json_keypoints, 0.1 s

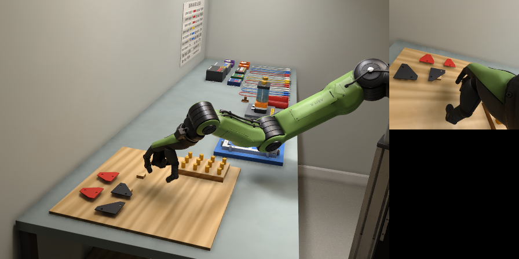R 542 -568 61, 17 -1 -98, -10 -100 -1, 38, tips 15 10 115, 15 83 115, 6 44 74, -10 40 66. Base. Camera 1317 56 592, -78 -52 -36, -58 81 7
{"arm": {"points": [521.4, -567.5, 179.7, 545.1, -539.5, 61.8, 539.3, -597.5, 61.2], "thumb": [15.2, 10.4, 114.8], "index": [15.2, 83.5, 115.3], "middle": [6.2, 43.8, 73.8], "ring": [-9.8, 40.1, 66.1]}, "base": [0.0, 0.0, 0.000]}

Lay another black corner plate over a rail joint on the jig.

{"arm": {"points": [522.0, -567.3, 180.3, 545.7, -539.1, 62.4, 540.0, -597.2, 61.9], "thumb": [15.8, 10.9, 114.9], "index": [15.2, 83.6, 115.3], "middle": [6.2, 43.8, 73.3], "ring": [-9.8, 39.8, 66.3]}, "base": [0.0, 0.0, -0.012]}
